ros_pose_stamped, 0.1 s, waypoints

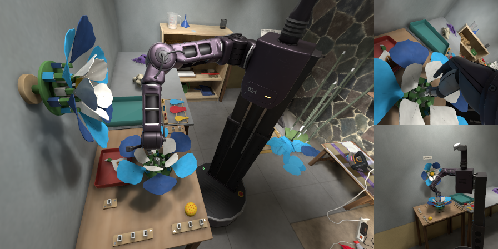R 448 -280 206, 1 0 -100, -67 -74 0, 14, tips 13 20 104, 12 58 106, 6 36 62, -8 33 55, -18 33 50. Base. Camera 742 70 809, -61 -37 -70, -60 80 10
pose: {position: {x: 0.4476, y: -0.2798, z: 0.2064}, orientation: {x: -0.934, y: 0.358, z: -0.003, w: 0.001}}
gripper: {position: 0.0140}
thumb: {thumb_x: 0.0126, thumb_y: 0.0205, thumb_z: 0.1045}
index: {index_x: 0.0124, index_y: 0.0579, index_z: 0.1055}
middle: {middle_x: 0.0056, middle_y: 0.0362, middle_z: 0.0618}
ring: {ring_x: -0.0084, ring_y: 0.0333, ring_z: 0.0552}
little: {little_x: -0.0180, little_y: 0.0328, little_z: 0.0501}
base: {forward: 0.0000, left: 0.0000, turn_left: 0.000}

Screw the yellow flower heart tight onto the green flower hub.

pose: {position: {x: 0.4477, y: -0.2797, z: 0.2061}, orientation: {x: -0.933, y: 0.359, z: -0.001, w: -0.002}}
gripper: {position: 0.0277}
thumb: {thumb_x: 0.0126, thumb_y: 0.0085, thumb_z: 0.1065}
index: {index_x: 0.0124, index_y: 0.0719, index_z: 0.1075}
middle: {middle_x: 0.0046, middle_y: 0.0393, middle_z: 0.0798}
little: {little_x: -0.0173, little_y: 0.0329, little_z: 0.0495}
base: {forward: -0.0006, left: 0.0002, turn_left: 0.000}
